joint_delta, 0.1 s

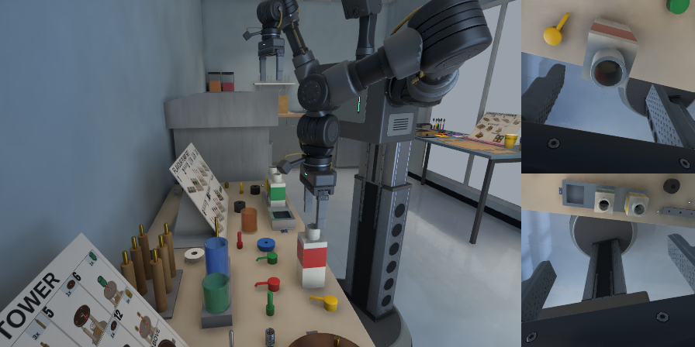R joints 161 17 -121 118 -49 56 -166, 367 -123 525, 0 0 -100, 0 -100 0, 110. L joints 109 40 -124 114 -65 5 -38, 477 302 189, 0 0 -100, -31 -95 0, 81. Torso joints 805. Base. Camera 870 804 486, -42 -86 -29, -89 45 -1

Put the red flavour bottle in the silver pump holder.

L477497497489513480487500 B500500500
